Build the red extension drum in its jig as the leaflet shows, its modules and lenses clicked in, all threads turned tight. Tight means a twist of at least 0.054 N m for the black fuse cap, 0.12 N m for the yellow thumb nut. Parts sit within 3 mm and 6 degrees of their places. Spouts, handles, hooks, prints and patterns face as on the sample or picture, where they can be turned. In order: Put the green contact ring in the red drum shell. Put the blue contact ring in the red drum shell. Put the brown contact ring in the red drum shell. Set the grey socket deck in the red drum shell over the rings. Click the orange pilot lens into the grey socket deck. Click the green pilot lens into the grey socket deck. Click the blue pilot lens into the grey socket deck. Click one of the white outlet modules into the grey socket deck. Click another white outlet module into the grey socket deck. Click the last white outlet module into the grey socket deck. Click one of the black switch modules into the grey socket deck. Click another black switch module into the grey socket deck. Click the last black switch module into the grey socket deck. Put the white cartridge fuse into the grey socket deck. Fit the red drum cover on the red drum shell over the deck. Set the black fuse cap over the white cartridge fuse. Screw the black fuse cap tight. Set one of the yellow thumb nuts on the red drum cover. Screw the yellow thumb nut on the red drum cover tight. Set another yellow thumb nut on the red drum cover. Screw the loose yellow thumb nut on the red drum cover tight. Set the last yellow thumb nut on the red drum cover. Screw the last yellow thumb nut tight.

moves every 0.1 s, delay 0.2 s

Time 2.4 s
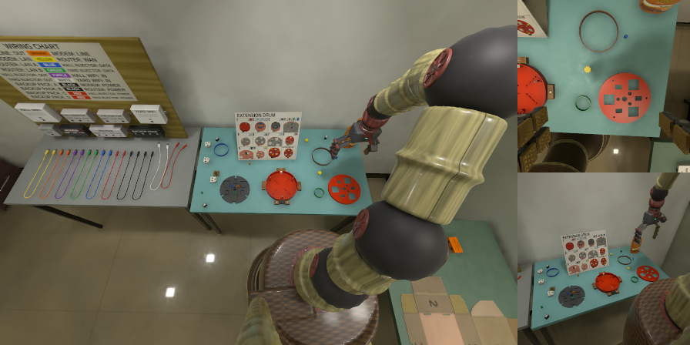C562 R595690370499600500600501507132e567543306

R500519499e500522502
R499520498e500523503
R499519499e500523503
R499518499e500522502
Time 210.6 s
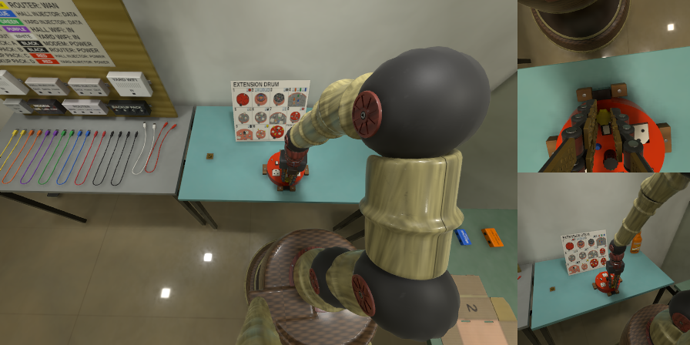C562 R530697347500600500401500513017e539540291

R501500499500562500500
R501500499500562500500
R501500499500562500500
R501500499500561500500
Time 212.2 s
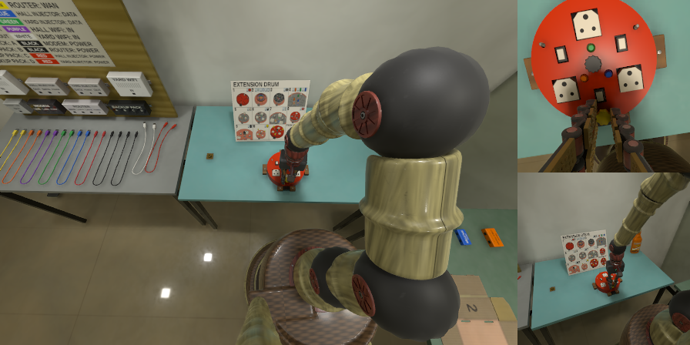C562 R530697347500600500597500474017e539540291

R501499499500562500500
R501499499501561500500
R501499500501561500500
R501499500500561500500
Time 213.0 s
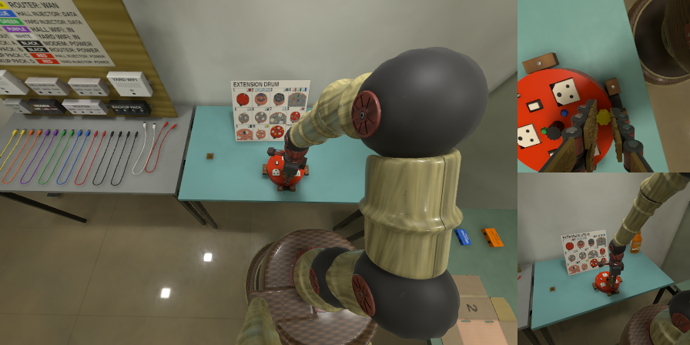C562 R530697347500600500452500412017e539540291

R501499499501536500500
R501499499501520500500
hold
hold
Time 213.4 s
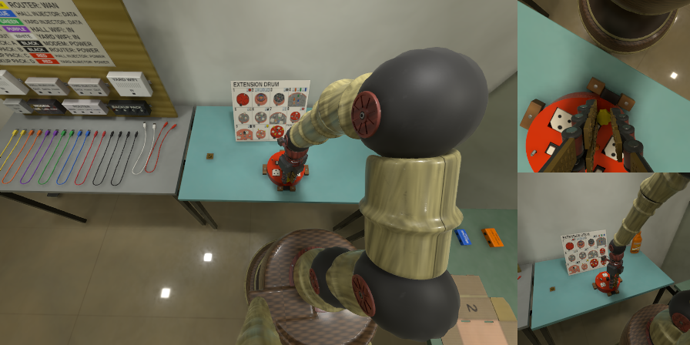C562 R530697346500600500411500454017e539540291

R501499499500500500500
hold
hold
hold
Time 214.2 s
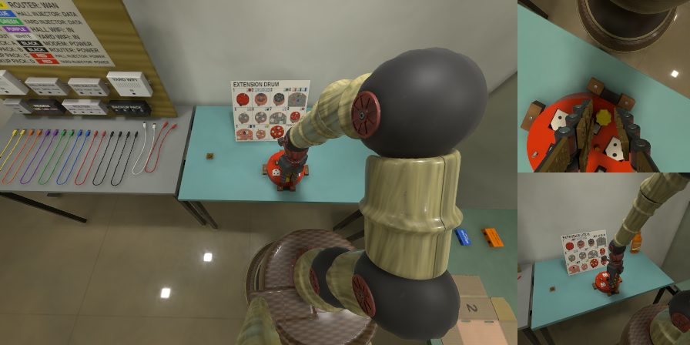C562 R530697347500600500418500443028e539540292

R501499499500440500500
R501498500500440500500
R501498499500440500500
R501498499500440500500
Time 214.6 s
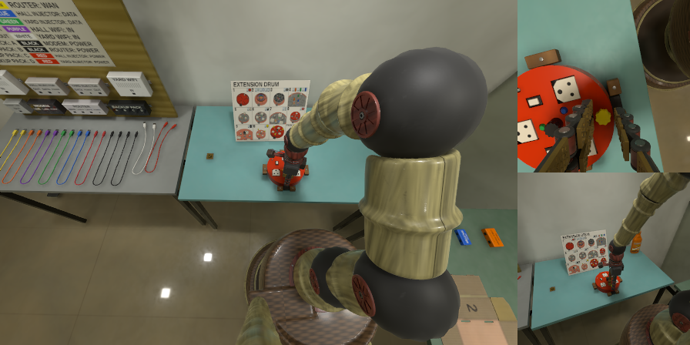C562 R530697346501600500488500401028e539540291

R501499499499440500500
R501499500499441500500
R501499500500441500500
R501498500500440500500
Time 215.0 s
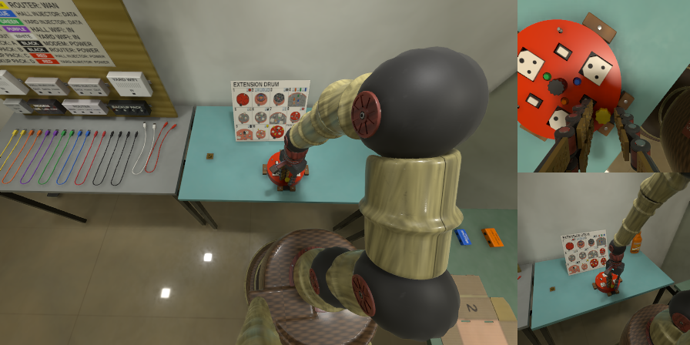C562 R530697346500600500565500424028e539540291

R501498499500440500500
R501498499500440500500
R501499499500440500500
R501498500500440500500
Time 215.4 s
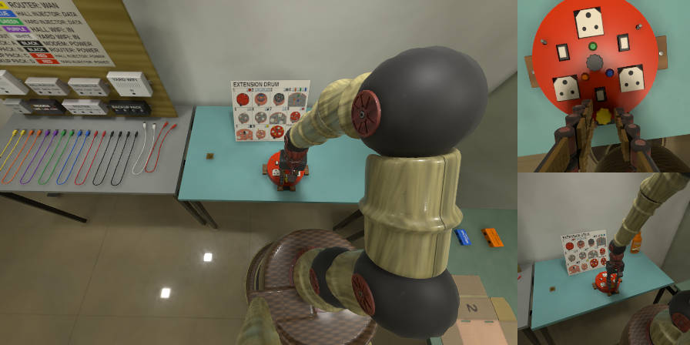C562 R530697347500600500600500498028e539540292

R500499499500441500500
R500498499500441500500
R501499499500440500500
R501498500500440500500
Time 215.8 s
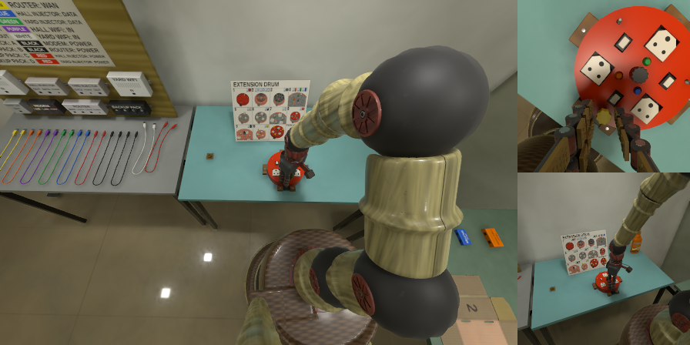C562 R530697346500600500569500572028e539540292

R501499500500440500500
R500498499500440500500
R501499499500441500500
R501498499500441500500
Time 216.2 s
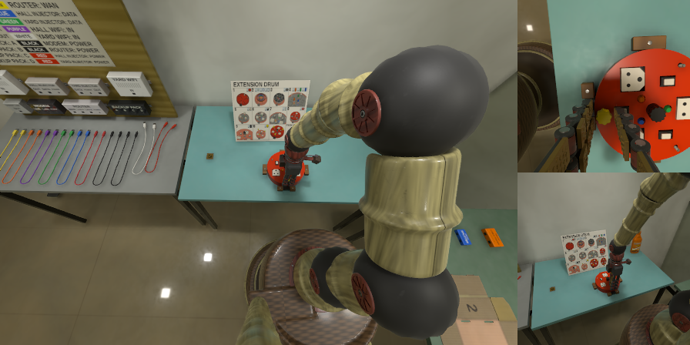C562 R530697347500600500492500600028e539540292

R501499499500440500500
R501498499500443500481
R501499499500460500500
hold
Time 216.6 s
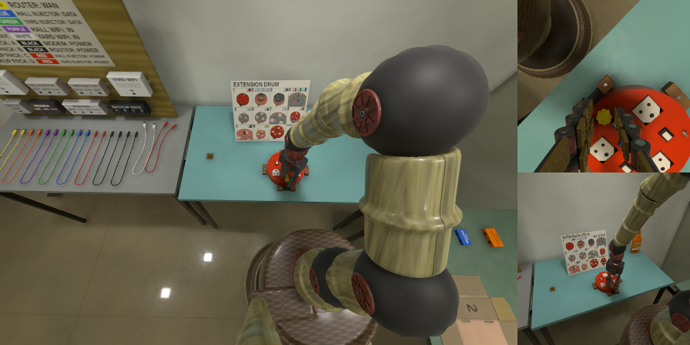C562 R530697346500600500421500561028e539540292

R500499500500517500500
R500498500500545500500
R501498499501560500500
R501498499501563500500
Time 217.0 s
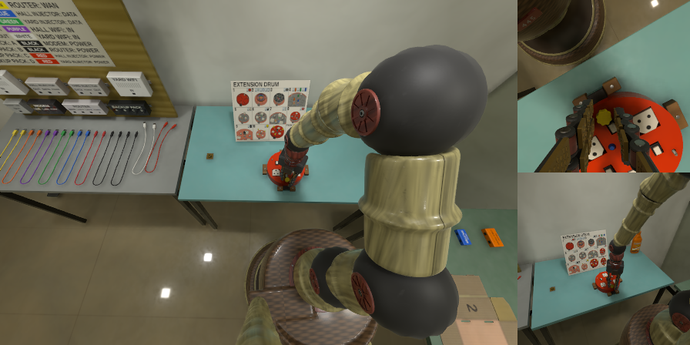C562 R530697347500600500417500556025e539540292

R501498499500563500500
R501498499500563500500
R501498499500563500500
R501498499500563500500
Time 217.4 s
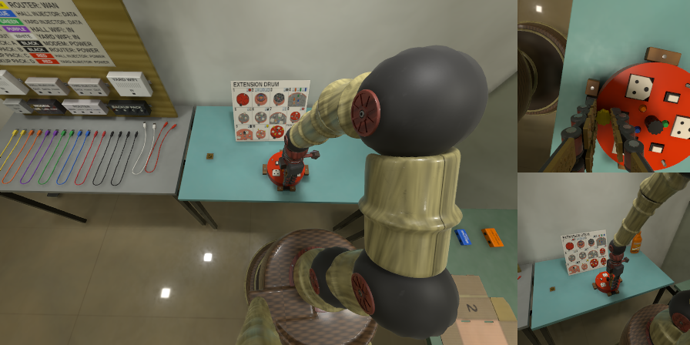C562 R530697346500600500489500599018e539540292

R501498500500563500500
R501498500501562500500
R501498499501562500500
R501498499501563500500
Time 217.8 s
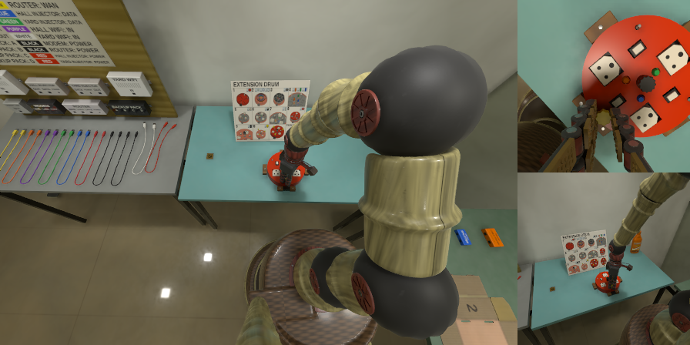C562 R530697346500600500570500572017e539540292

R501498499501563500500
R501499500501563500500
R501499500501563500500
R500499500501563500500
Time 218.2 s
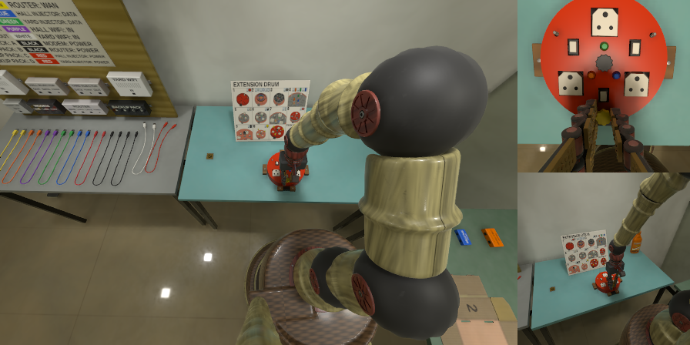C562 R530697346500600500600500492017e539540292

R500499499501563500500
R501499499501563500500
R501499499501563501500
R501499499500563501500
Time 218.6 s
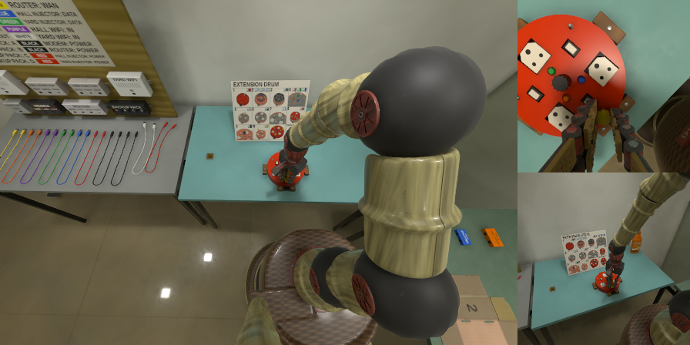C562 R530697347500600500557499418017e539540292

R501499500501563500500
R501499500501563500500
R501499499501563500500
R501499499501561500510
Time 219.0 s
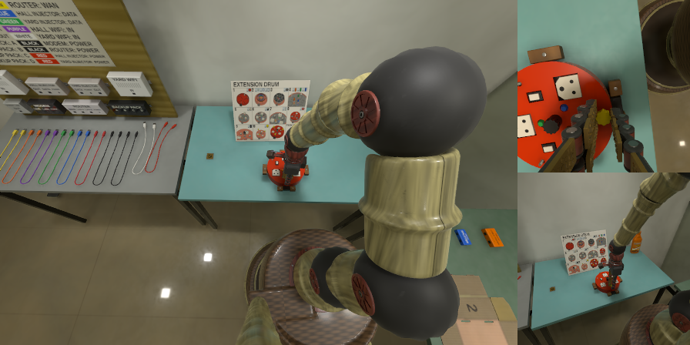C562 R530697347500600499473499404017e539540292

R501499499501550500500
R501499499501537500500
R501499499501521500500
hold
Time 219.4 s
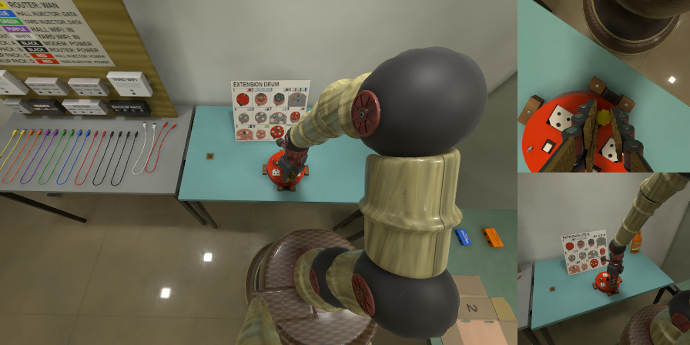C562 R530697347500600499414500449018e539540292

hold
hold
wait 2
R501498500500477500500
R501498500500453500500
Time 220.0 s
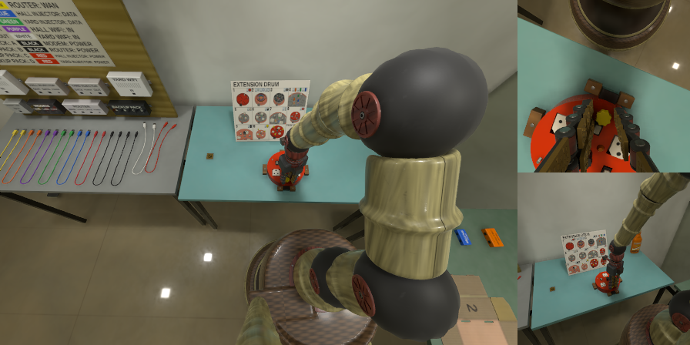C562 R530697346500600500408500460028e539540292

R501498499500441500500
R501499499500441500500
R501499499500440500500
R500499500500440500500
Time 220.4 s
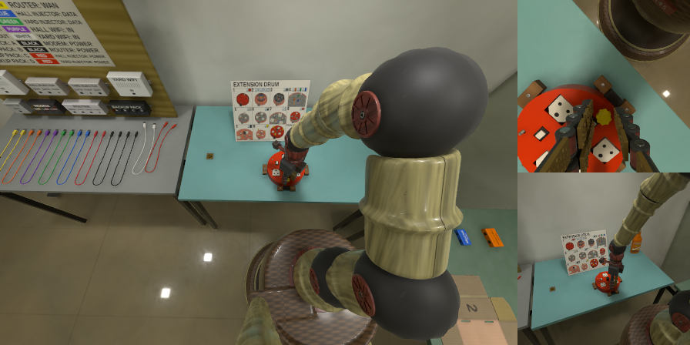C562 R530697346500600500440500420027e539540291

R500498499500440500500
R501498499500441500500
R501498499500440500500
R501499500500440500500
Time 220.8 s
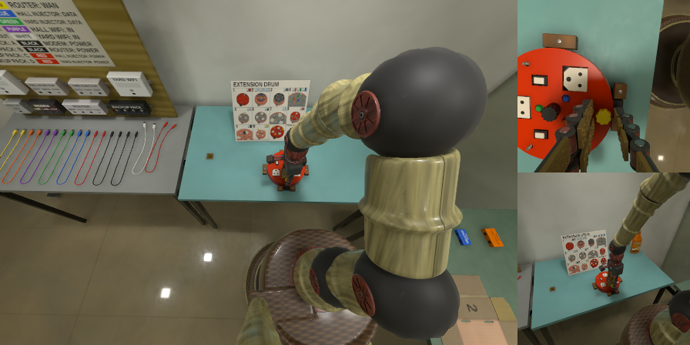C562 R530697347500600500519500402027e539540292

R501499500500440500500
R501499499500441500500
R501498499500441500500
R501498499500440500500
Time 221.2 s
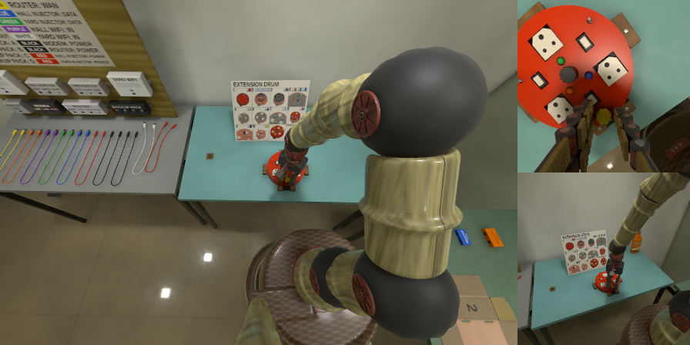C562 R530697347500600500585500448027e539540292

R501498500500440500500
R501499499500440500500
R501499499500440500500
R501499499500440500500
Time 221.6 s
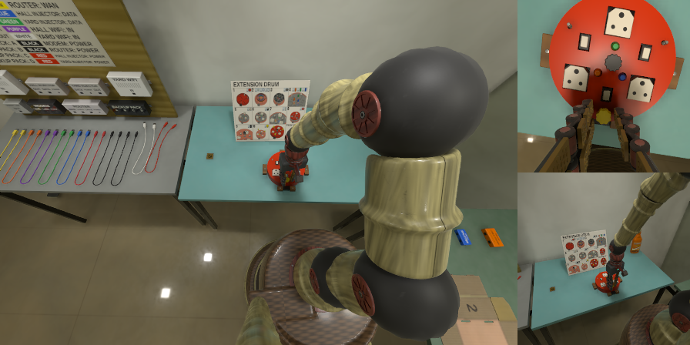C562 R530697347500600500596500528027e539540292

R500498500500441500500
R500498500500441500500
R501498499500440500500
R501499499500440500500
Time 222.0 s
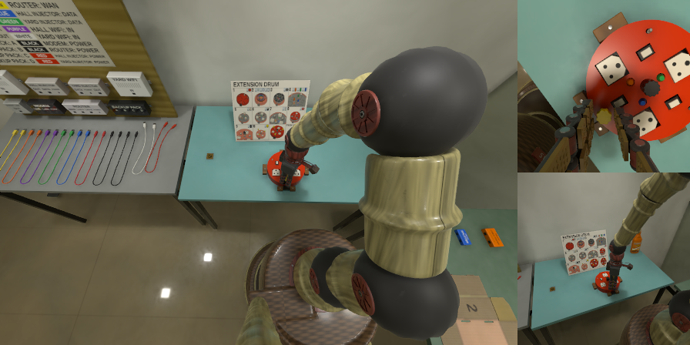C562 R530697347500600500543501590027e539540292

R501498499500440500500
R501498499501440500500
R501498499501440500500
R501499499500444500482
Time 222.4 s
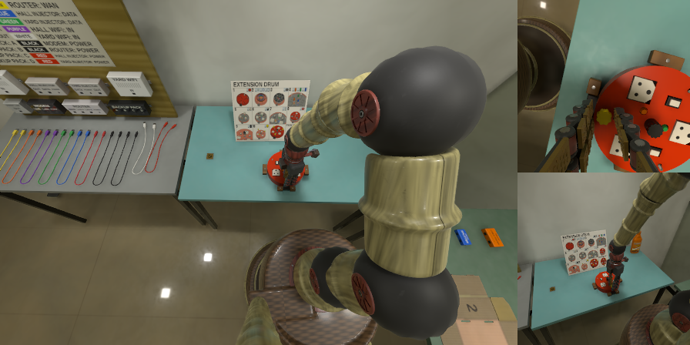C562 R530697347500600499452501588027e539540292

R500499500500460500500
R501499500500483500500
R501498499500517500500
R501498499500545500500
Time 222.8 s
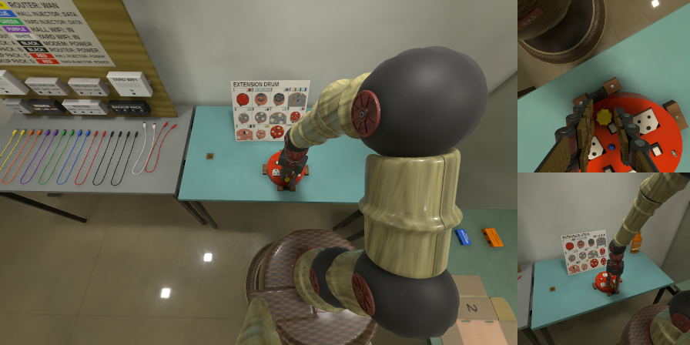C562 R530697347500600500410500543027e539540292

R501499499500560500500
R501499499500563500500
R501499499500563500500
R501499499500563500500
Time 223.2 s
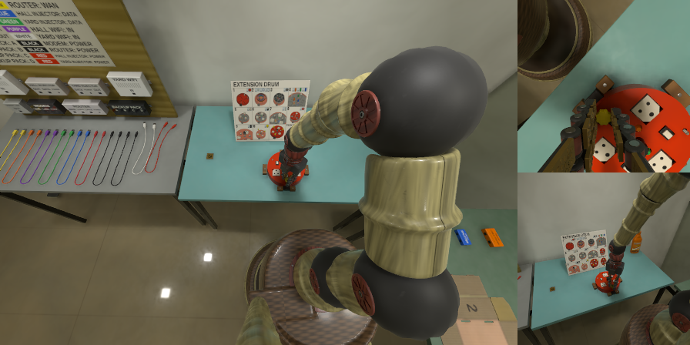C562 R530697347500600500439500579019e539540292

R501499499501563500500
R501499499501563500500
R501499499501562500500
R501499499500562500500
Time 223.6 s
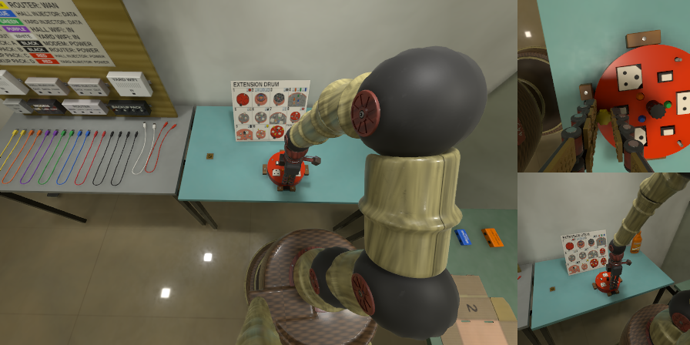C562 R530697347500600500522500598018e539540292

R501499499500563500500
R500499499501563500500
R500499499501563500500
R501499499501563500500
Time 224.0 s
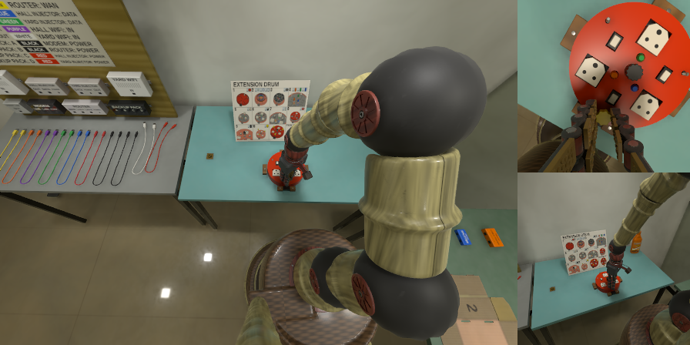C562 R530697347500600500589500546018e539540292

R501499499501563500500
R501499499501563500500
R501499500501563500500
R501499500500563500500
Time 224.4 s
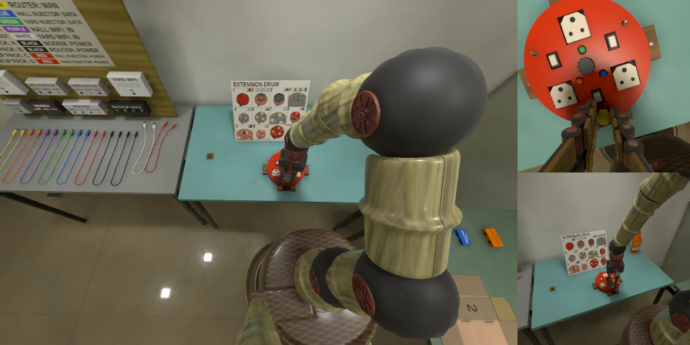C562 R530697346500600500592500460018e539540292

R501499500501563500500
R500499499501563500500
R500499499501563500500
R501499499501563500500
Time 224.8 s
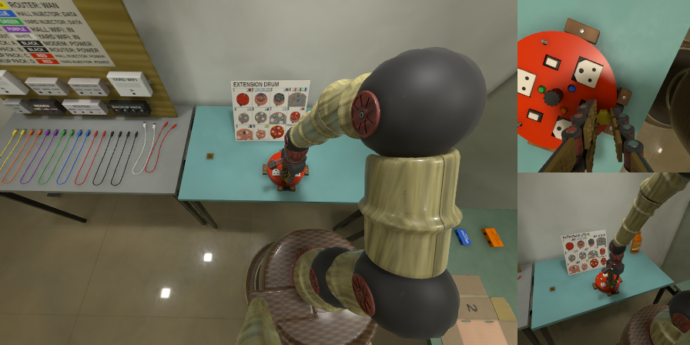C562 R530697347500600500528500404018e539540292

R501499500501563500500
R501499500501561500510
R501499500501550500500
R501499499501537500500
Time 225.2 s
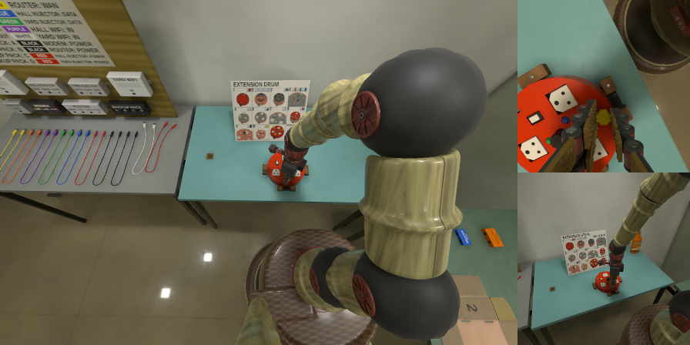C562 R530697346500600499444500417018e539540292

R501499499501521500500
R501499499500508500500
hold
hold
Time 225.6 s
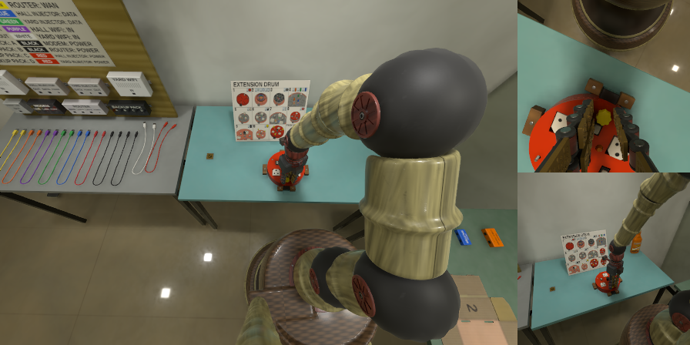C562 R530697346500600500409500459028e539540291

hold
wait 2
R500498499500501500500
R500498499500498500500
R501498499500478500500
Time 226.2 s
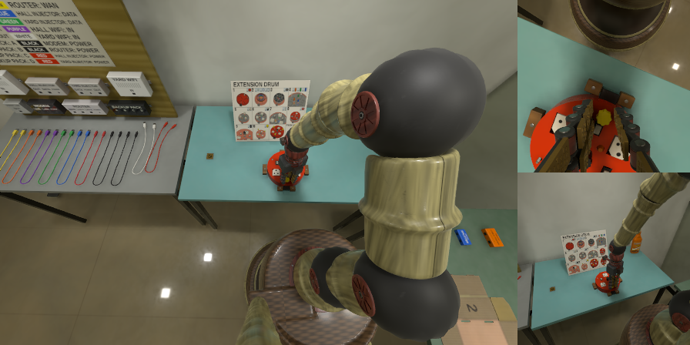C562 R530697347500600500408500460028e539540292

R501499499500456500500
R501499499500443500500
R501499499500440500500
R501498500500440500500
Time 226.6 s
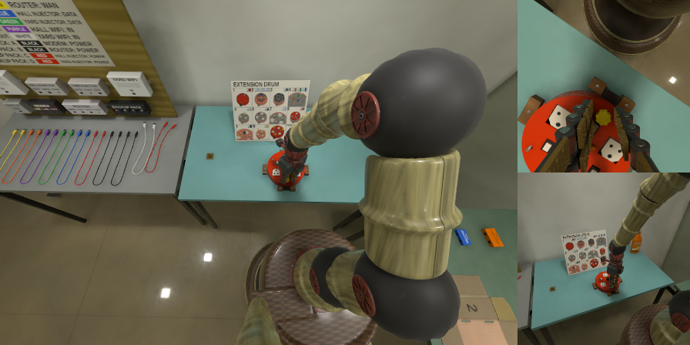C562 R530697346500600500430500428028e539540292

R501498500500440500500
R501498500500440500500
R501499499500440500500
R501499499500440500500
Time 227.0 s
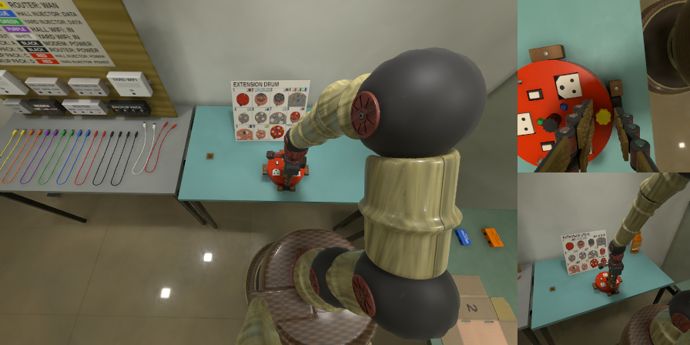C562 R530697347500600500496500400028e539540292

R501499499499440500500
R501498499499440500500
R501498500500440500500
R501498499500440500500
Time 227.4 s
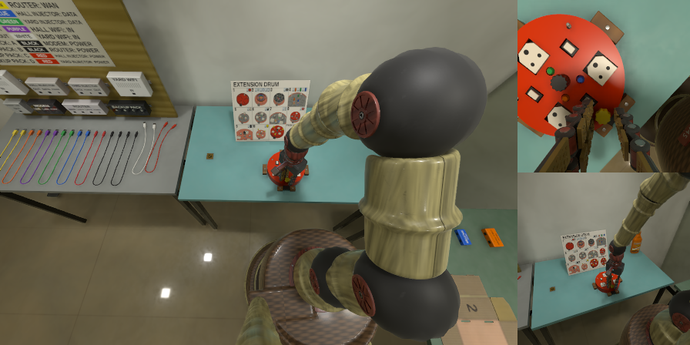C562 R530697346500600500572500431028e539540292

R501499499500440500500
R500499500500441500500
R501499500500441500500
R501498500500440500500
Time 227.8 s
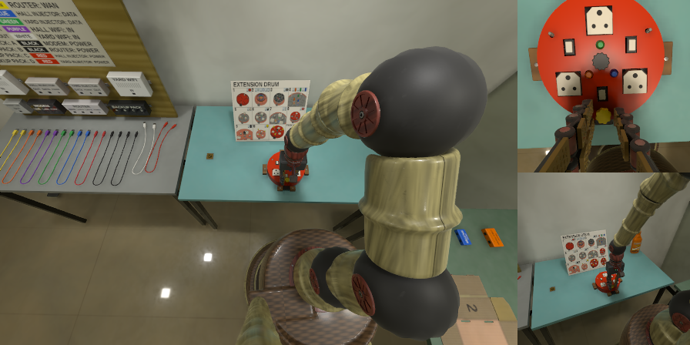C562 R530697346500600500600500508028e539540292

R501498499500440500500
R500498499500440500500
R500498499500440500500
R501499499500440500500
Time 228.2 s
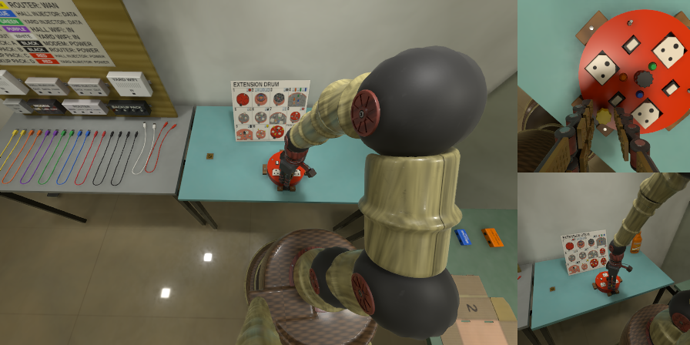C562 R530697347500600500561500579028e539540292

R501499500500440500500
R501499500500440500500
R501498500500440500500
R501498499500440500500
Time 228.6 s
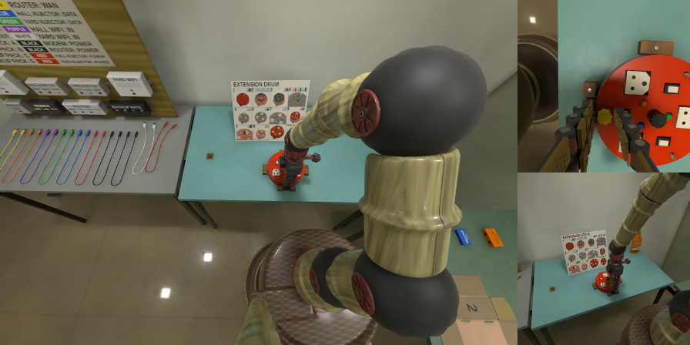C562 R530697346500600500482500598028e539540292

R501498499500444500481
R500498499500460500500
hold
R501499499500516500500
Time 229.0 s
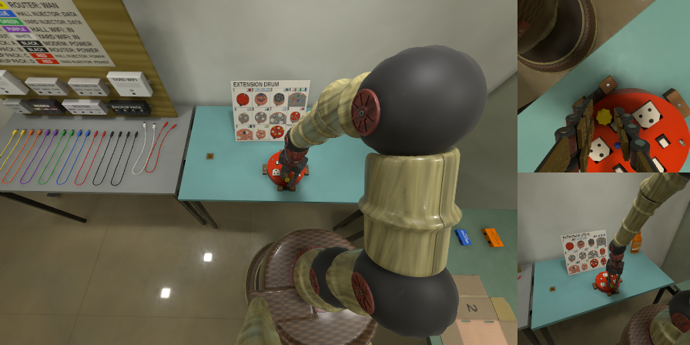C562 R530697347500600500416500554028e539540292

R501499499500545500500
R501499499500560500500
R501499499500563500500
R501499499501563500500
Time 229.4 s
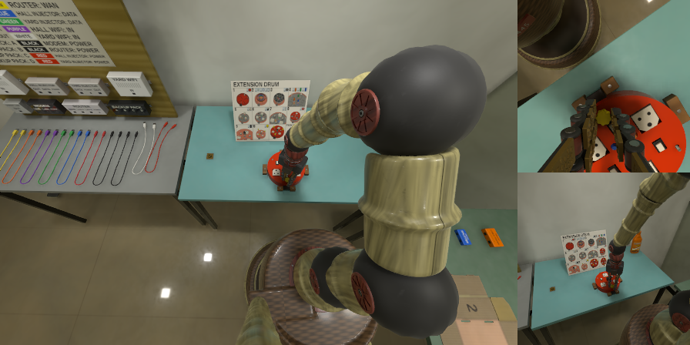C562 R530697347500600500423500564019e539540292

R501499499501563500500
R501499499500563500500
R501499499500563500500
R501499499500563500500
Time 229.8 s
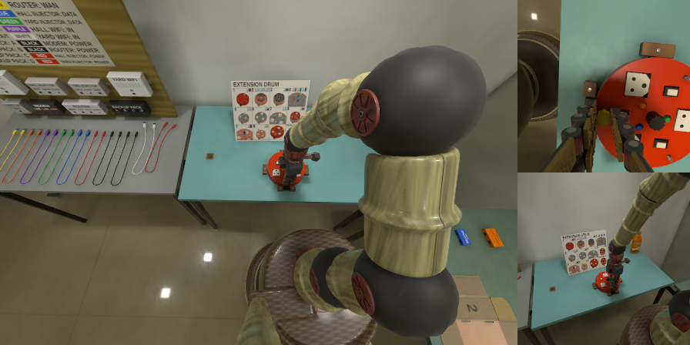C562 R530697347500600500500500600018e539540292

R501499499501563500500
R501499499501563500500
R501499499501563500500
R501499499501563500500
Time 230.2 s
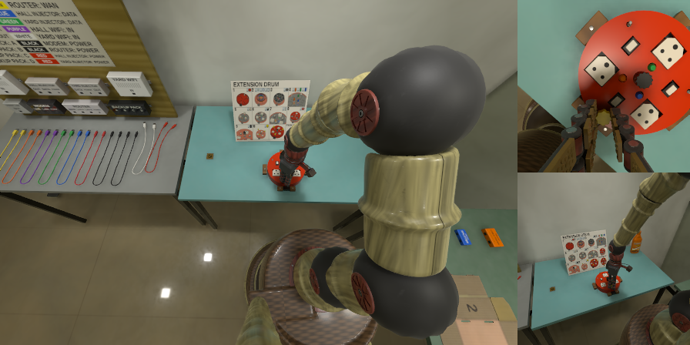C562 R530697347500600500577500564018e539540292

R501499499501563500500
R500499499501563500500
R500499499501563500500
R500499500501563500500
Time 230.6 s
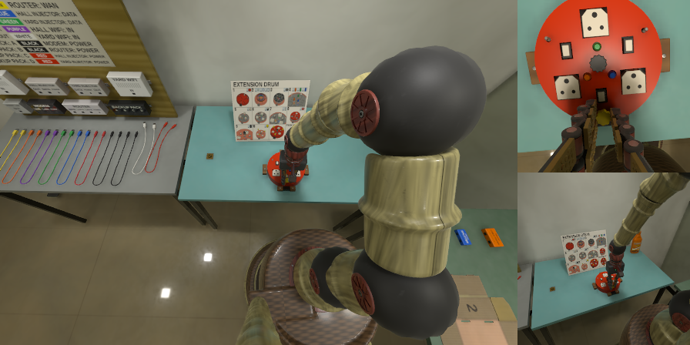C562 R530697346500600500598500481018e539540292

R501499500500563500500
R500499500501562500500
R500499500501562500500
R500499500501563500500
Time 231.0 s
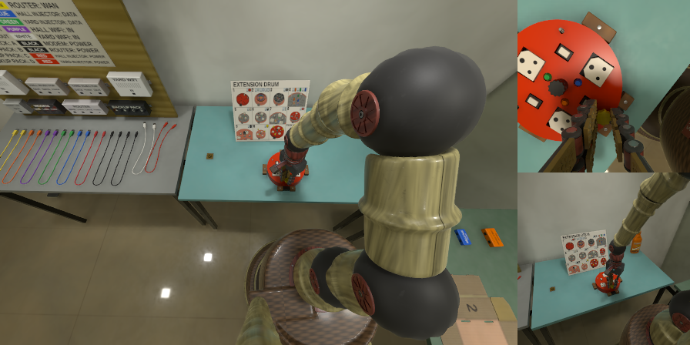C562 R530697347500600500548500412017e539540292

R500499500501563500500
R501499500501563500500
R501499500501561500500
R501499500501551500500
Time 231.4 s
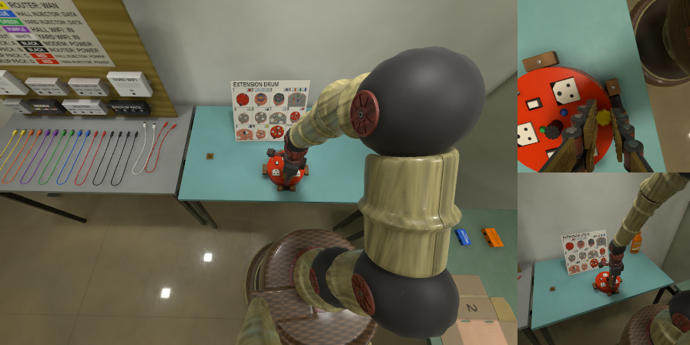C562 R530697347500600499463500407017e539540292

R501499499501538500500
R501499499501521500500
hold
hold
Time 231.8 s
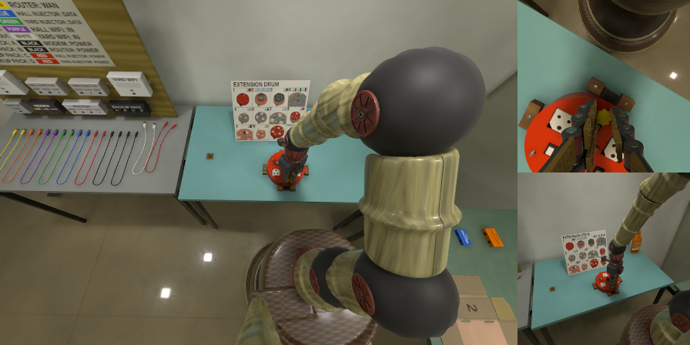C562 R530697347500600499411500454017e539540292

hold
R501499499501501500500
R501499499501502500510
hold
hold
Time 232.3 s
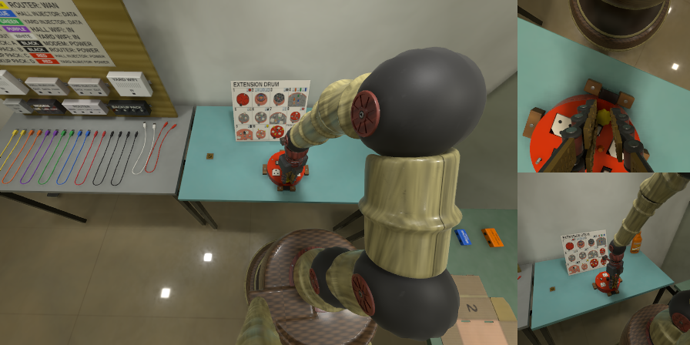C562 R530697346500600500408500461017e539540292

hold
hold
R501499500500500500500
R501499500500496500500
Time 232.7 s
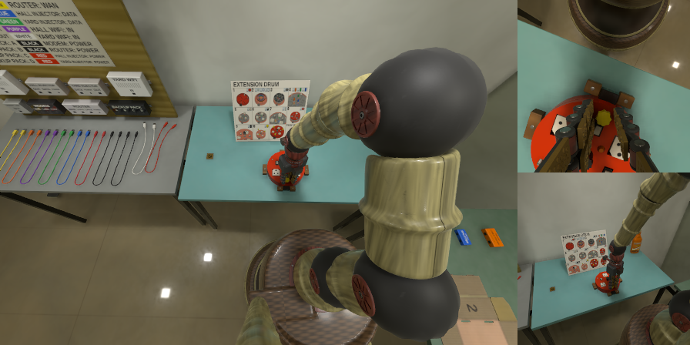C562 R530697346500600500408500462028e539540292

R501498500500477500500
R500498499500455500500
R500498499500443500500
R501499499500440500500
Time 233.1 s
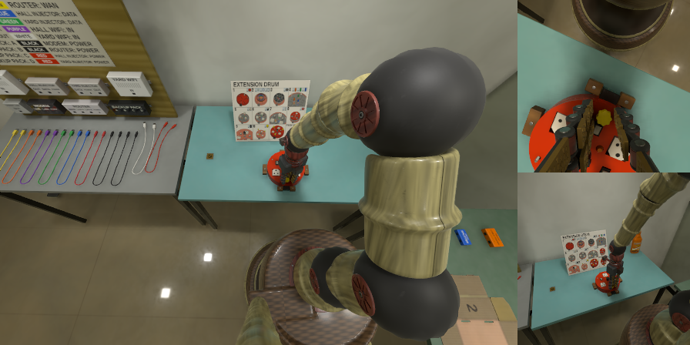C562 R530697347500600500417500444028e539540292

R501499500500440500500
R501499499500440500500
R501498499500440500500
R501498499500440500500
